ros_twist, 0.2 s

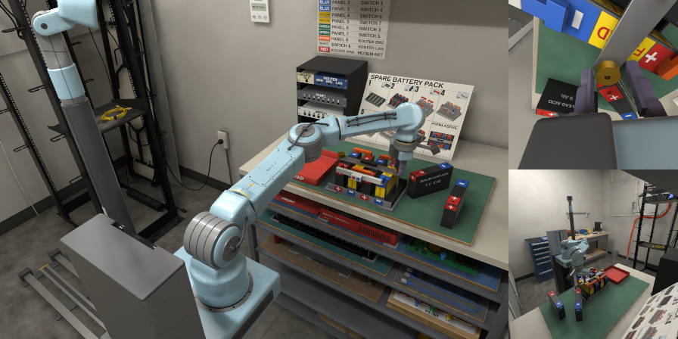R 691 -256 134, -1 0 -100, 80 60 -1, 36. Base. Camera -374 -525 836, 64 54 -54, 60 -80 -9

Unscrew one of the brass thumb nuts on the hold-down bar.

twist: {linear: {x: 0.006, y: 0.009, z: -0.002}, angular: {x: 0.00, y: -0.01, z: -0.47}}
gripper: {position: 0.036}
cmd_vel: {linear: {x: 0.000, y: 0.000}, angular: {z: 0.00}}
